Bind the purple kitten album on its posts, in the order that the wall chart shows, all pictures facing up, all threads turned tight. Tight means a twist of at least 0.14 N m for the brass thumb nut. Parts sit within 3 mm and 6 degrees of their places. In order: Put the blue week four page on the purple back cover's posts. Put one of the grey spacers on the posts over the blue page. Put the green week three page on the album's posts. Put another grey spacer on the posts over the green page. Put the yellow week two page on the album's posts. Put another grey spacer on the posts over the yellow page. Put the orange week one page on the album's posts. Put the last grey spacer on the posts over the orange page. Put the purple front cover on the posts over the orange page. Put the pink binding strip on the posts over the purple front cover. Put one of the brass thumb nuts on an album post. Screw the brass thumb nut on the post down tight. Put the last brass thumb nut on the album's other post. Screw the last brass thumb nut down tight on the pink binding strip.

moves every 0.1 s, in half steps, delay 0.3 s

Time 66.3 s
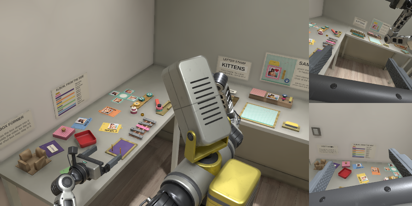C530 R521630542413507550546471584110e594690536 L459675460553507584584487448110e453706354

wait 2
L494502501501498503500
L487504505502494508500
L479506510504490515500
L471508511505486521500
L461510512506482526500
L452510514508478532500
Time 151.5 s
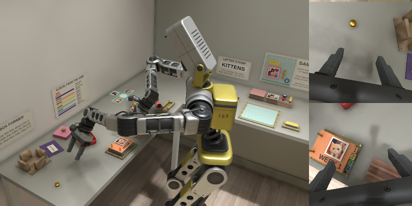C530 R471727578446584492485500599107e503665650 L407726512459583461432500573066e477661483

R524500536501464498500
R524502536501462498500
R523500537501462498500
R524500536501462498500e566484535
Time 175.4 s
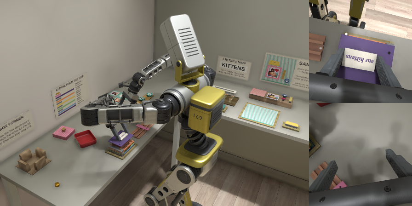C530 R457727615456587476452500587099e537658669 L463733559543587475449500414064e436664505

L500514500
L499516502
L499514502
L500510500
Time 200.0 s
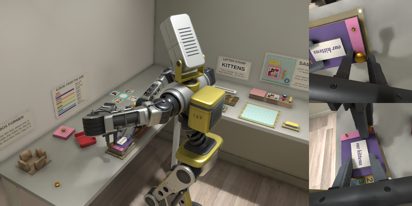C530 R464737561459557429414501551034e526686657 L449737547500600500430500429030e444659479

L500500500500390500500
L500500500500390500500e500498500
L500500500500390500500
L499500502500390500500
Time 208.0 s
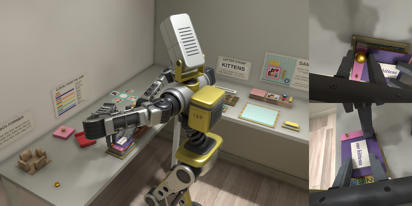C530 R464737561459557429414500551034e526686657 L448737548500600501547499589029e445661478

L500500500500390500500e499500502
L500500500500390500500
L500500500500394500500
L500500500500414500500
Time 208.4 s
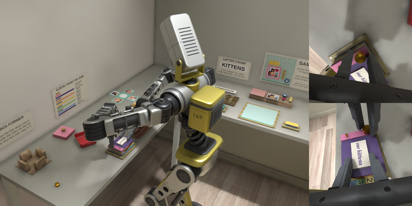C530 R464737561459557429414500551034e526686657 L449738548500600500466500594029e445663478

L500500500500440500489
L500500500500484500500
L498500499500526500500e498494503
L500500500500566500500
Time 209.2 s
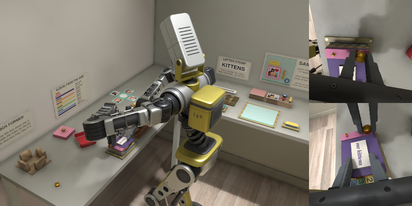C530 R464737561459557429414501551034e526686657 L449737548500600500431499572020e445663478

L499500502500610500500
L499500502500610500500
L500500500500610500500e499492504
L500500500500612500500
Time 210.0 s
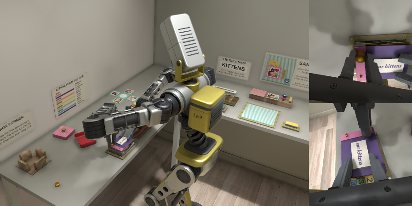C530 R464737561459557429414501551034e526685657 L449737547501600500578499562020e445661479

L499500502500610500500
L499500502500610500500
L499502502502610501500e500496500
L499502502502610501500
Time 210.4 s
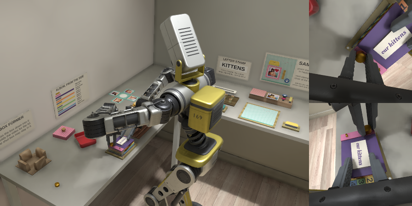C530 R464737561459557429414500551034e526686657 L449738547501600500599499484020e444660479

L499502502500610500500
L500502500500612500500e499494502
L500502500500612500500
L500502500500610500500
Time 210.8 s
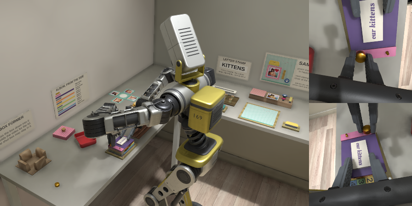C530 R464737561459557429414500551034e526686657 L449738547500600500555500416020e444660479

L500502500500610500500e499492502
L500502500500610500500
L500502500500610500500
L500502500500610500500
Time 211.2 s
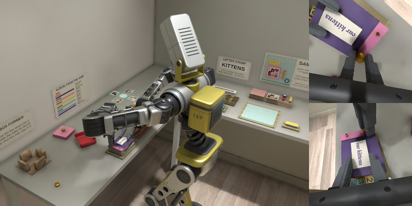C530 R464737561459557429414500551034e526686657 L449738548500600500475500403020e444659480

L500502500500606500500
L500502500500586500500e499492502
L500502500500562500500
L498502499500532500500
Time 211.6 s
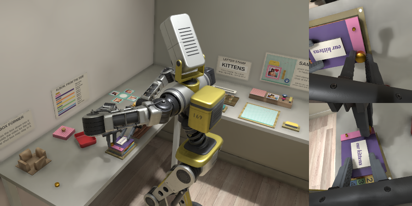C530 R464737561459557429414500551034e526686657 L449738548500600500412500453020e444658480

L498502499500510500500
hold
hold
L498502499500482500509
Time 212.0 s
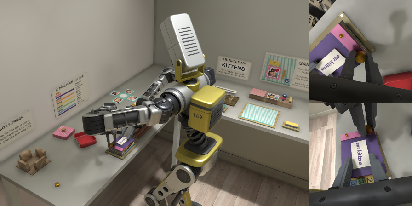C530 R464737561459557429414500551034e526685657 L449738548500600500401500490020e444657480

L498502499500460500500
L500500500500430500500
L500500500500404500500
L500500500500392500500
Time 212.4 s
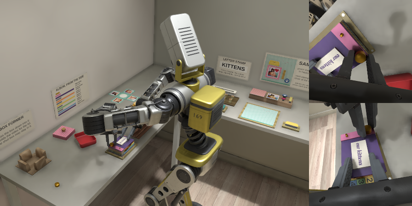C530 R464737561459557429414500551034e526685657 L449738547500600500402500482029e444657480

L499500502500390500500e499496502
L500500500500390500500
L500498500500390500500
L501500498500390500500
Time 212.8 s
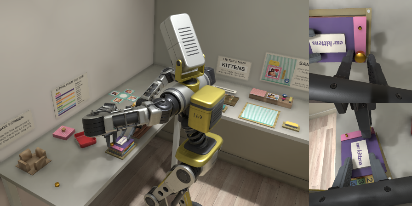C530 R464737561459557429414500551034e526685657 L448738548500600500438500422029e444659480

L500500500500390500500
L500500500500388500500e500498500
L500500500500388500500
L500500500500390500500
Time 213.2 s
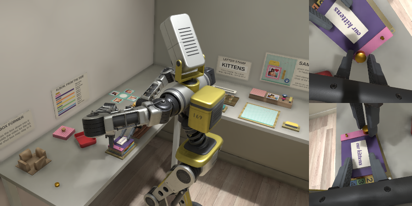C530 R464737561459557429414500551034e526686657 L449738547500600500516500401029e444659480

L500500500500390500500
L500500500500390500500
L500500500500390500500e501500498
L500500500500390500500
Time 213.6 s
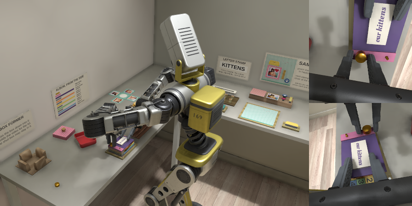C530 R464737561459557429414500551034e526685657 L448738547500600500584500446029e444660479

L502500501500390500500
L500500500500390500500
L500500500500390500500e501500498
L500500500499390502500
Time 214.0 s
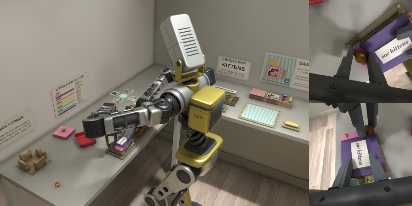C530 R464737561459557429414500551034e526686657 L448738548500600500597500525029e444661479

L500500500499390502500
L500500500500390500500
L500500500500390500500e501500503
L500500500500390500500
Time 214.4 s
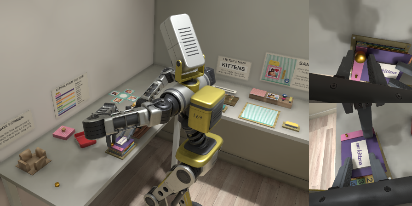C530 R464737561459557429414500551034e526686657 L449738548500600500547500589029e445661479

L500500500500390500500
L500500500500390500500
L500500500500394500500e499500502
L500500500500412500500
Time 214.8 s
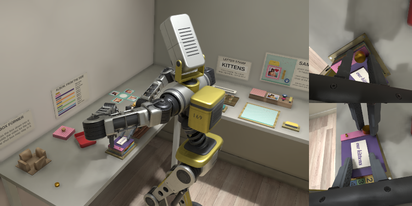C530 R464737561459557429414500551034e526686657 L448738548500600500466500594029e445662478

L500500500500440500486
L500500500500484500500
L500500500500526500500
L499500502500568500500
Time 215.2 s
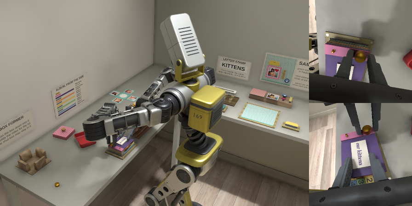C530 R464737561459557429414500551034e526685657 L449738548500600500413500549029e445663478

Re500502500 L499500502500596500500e499494502
L499500502500608500494
L499500502500610500500
L500500500500610500500e501496503
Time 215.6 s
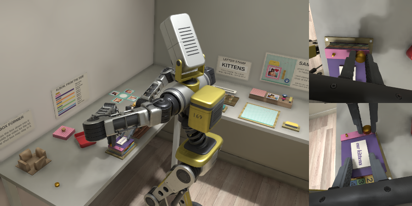C530 R464737561459557429414500551034e526685657 L449738548500600500431500572020e445663478

L500500500500610500500
L499500502500610500500
L499502502500610500500e499492502
L500502500500612500500
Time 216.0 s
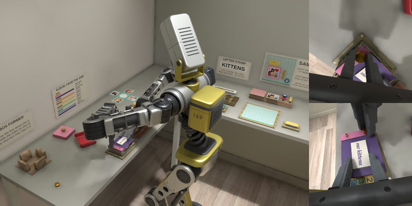C530 R464737561459557429414500551034e526686657 L449738548500600500506500600020e445662478

L500502500500612500500
L500502500500610500500
L499502502500610500500e499494502
L499502502500610500500
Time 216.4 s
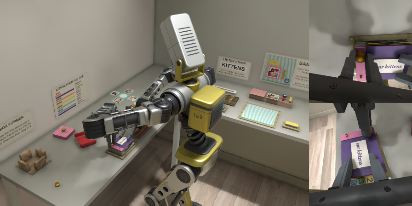C530 R464737561459557429414500551034e526685657 L449738548500600500578500562020e444661479

L499502502500610500500
L500502500500610500500
L500502500500610500500e499492502
L500502500500610500500
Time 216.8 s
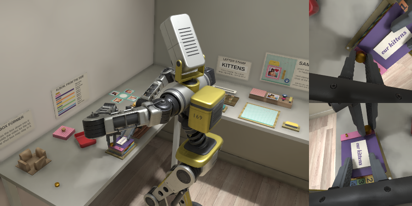C530 R464737561459557429414501551034e526686657 L449738548500600500599500484020e444661479

L499502502500610500500
L499502502500610500500
L500502500500610500500e499494502
L500502500500612500500
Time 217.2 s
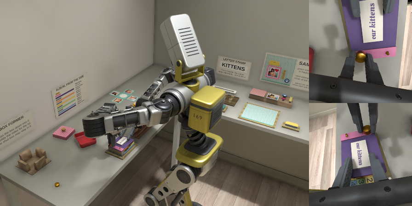C530 R464737561459557429414500551034e526686657 L449738548500600500555500416020e444660479

L500502500500612500500
L500502500500610500500e499492502
L500502500500610500500
L500502500500610500500
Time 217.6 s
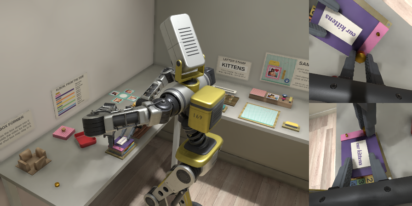C530 R464737561459558429414500551034e526686657 L449738548500600500475500403020e444659480

L500502500500606500500
L500502500500586500500
L498502499500562500500
L498502499500534500500
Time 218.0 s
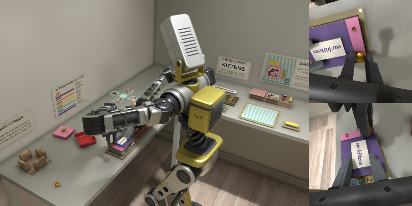C530 R464737561459558429414501551034e526686657 L449738548500600500408500462020e444658480

hold
hold
L500502500500482500510e499494502
L500502500500462500509
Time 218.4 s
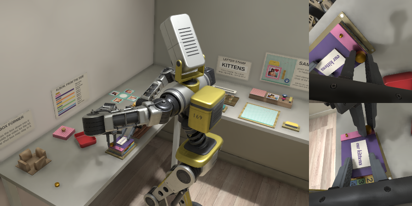C530 R464737561459558429414501551034e526686657 L449738548500600500400500490020e444658480

L499502502500430500500
L498500499500404500500
L500498500500392500500
L500498500500390500500e500496500
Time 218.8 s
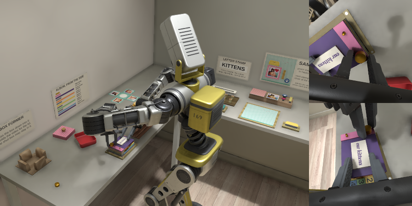C530 R464737561459558429414501551034e526686657 L449738548500600500404500470029e444658480

L500500500500390500500
L500500500500390500500
L500500500500390500500
L500500500500390500500
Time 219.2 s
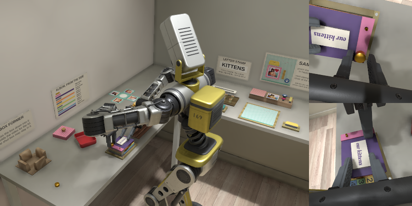C530 R464737561459558429414501551034e526685657 L448738547500600500455500410029e444658480

L500500500500390500500e501502498
L500500500500390500500
L502500501500390500500
L500500500500390500500e500500500
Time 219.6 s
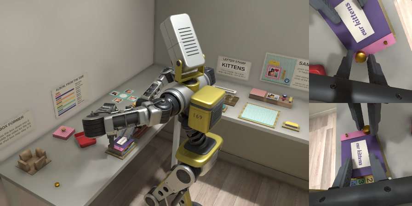C530 R464737561459558429414501551034e526685657 L448738547500600500536500407029e444660479

L500500500500390500500
L500500500500388500500
L500500500500388500500
L500500500500390500500e501502498
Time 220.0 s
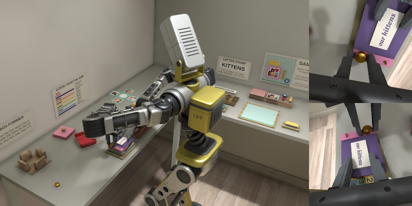C530 R464737561459558429414501551034e526685657 L448738548500600500596500474029e444660479

L500500500500390500500
L500500500500390500500
L500500500500390500500e501500503
L500500500500390500500
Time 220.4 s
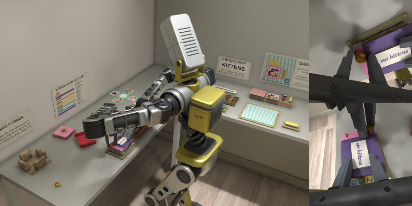C530 R464737561459557429414501551034e526686657 L448738548500600500584500554029e445661479

L500500500500390500500
L500500500500390500500
L500500500500390500500e500502500
L500500500500390500500
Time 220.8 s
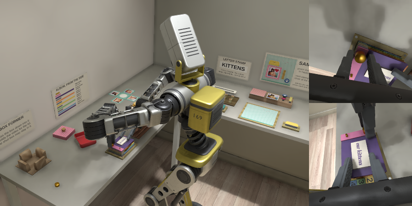C530 R464737561459557429414501551034e526686657 L448738548500600501527499596029e445662478

L500500500500390500500
L500500500498394499500e497502501
L500500500500414500500
L500500500500440500486
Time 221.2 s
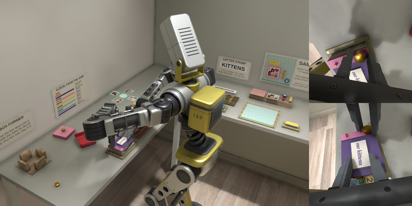C530 R464737561459558429414501551034e526686657 L449738548500600501447499585029e445663478

L500500500500484500500
L499500502500526500500
L499500502500564500500e498494503
L499500502500588500494
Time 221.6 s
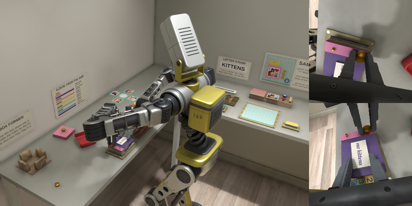C530 R464737561459557429414501551034e526685657 L449738547500600500410500544020e445663478

L499500502500598500500
L500500500500600500500
Re499502502 L500500500500602500500e499494502
L500500500500602500500
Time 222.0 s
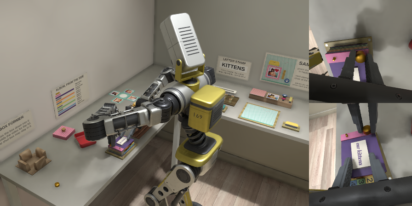C530 R464737561459558429414501551034e526685657 L449738548500600500444500583020e445663478

L499500502500602500500
L500500500500600500500
L500500500500600500500e499492504
L500500500500602500500
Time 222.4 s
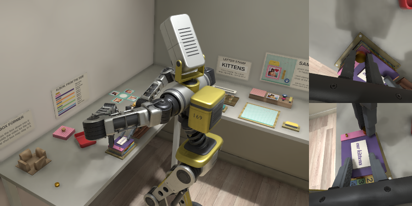C530 R464737561459558429414501551034e526685657 L449738548500600500526500597020e445662478

L500500500500602500500
L500500500500602500500
L500500500500600500500
L500500500500600500500e499490502
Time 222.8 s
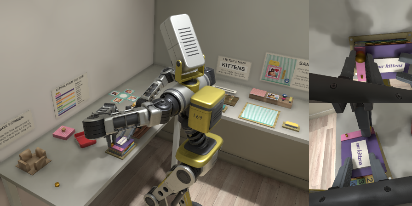C530 R464737561459558429414501551034e526685657 L449738548500600500580500560020e444661479

L500500500500602500500
L500500500500602500500
L500500500500602500500
L500500500500602500500
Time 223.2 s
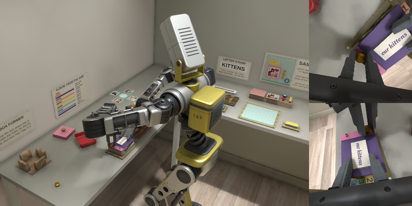C530 R464737561459558429414501551034e526685657 L449738548500600500599500488020e444661479

L498500499500600500500e499494504
L498500499500598500500
L499500502500582500500
L499500502500560500500
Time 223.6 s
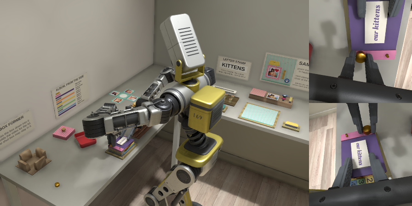C530 R464737561459558429414501551034e525685657 L449738548500600500564500423020e444660479

L499500502500532500500
hold
L500500500500502500500
hold
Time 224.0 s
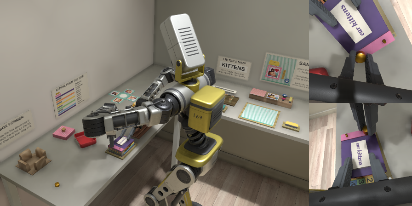C530 R464737560459558429414501551034e525685657 L449738548500600500515500401020e444660480

L499500502500502500500
L499502502500516500500
L499504502500538500500
L497506501500568500500e498492503
L497506501500596500500
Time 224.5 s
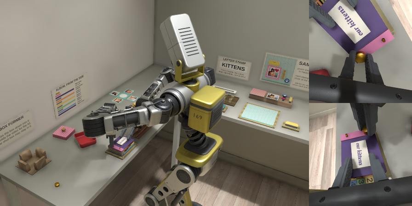C530 R464737560459558429414501551034e525685657 L449738548500600500513500401020e444660480

L497506501500608500500
L499506502500612500500
L499506502500612500500
L499504502500608500500e498496506
